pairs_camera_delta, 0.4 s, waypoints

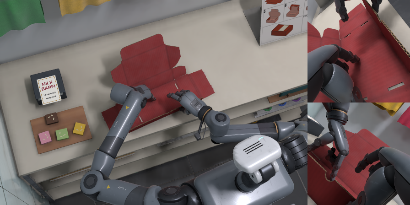R 92 -5 1826, -46 -9 88, -55 -75 -37, 45, tips 17 2 123, 27 84 125, 6 44 75, -13 40 67. L -53 4 1875, -14 38 91, -81 49 -33, 72, tips 17 13 122, 29 -108 123, 6 -44 75, -13 -40 67. Base. Camera 1779, 6 -34 -94

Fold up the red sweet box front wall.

R: position x=-19 y=-30 z=+24 rotation rx=-5.3 ry=+5.3 rz=-2.4 grip=-16 thumb thumb_x=-1 thumb_y=+12 thumb_z=+0 index index_x=+0 index_y=+0 index_z=+0 middle middle_x=+0 middle_y=+0 middle_z=+0 ring ring_x=+0 ring_y=+0 ring_z=+0 | L: position x=-4 y=+11 z=+20 rotation rx=-3.0 ry=-3.5 rz=+0.7 grip=-3 thumb thumb_x=+0 thumb_y=+0 thumb_z=+0 index index_x=+0 index_y=+2 index_z=+0 middle middle_x=+0 middle_y=+0 middle_z=+0 ring ring_x=+0 ring_y=+1 ring_z=+0 | base forward=+0 left=+0 turn_left=+0.0
